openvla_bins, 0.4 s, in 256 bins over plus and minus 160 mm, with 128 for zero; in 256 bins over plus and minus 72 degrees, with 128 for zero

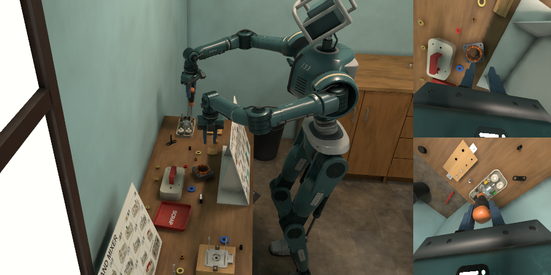R -78 -220 2203, -1 82 58, -55 48 -69, 31. L 14 14 1913, -2 82 57, 100 -4 8, 30. Base. Camera 1275, 2 -82 -56

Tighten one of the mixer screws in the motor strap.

128 129 126 129 54 76 0 128 128 128 128 128 128 70 128 128 128
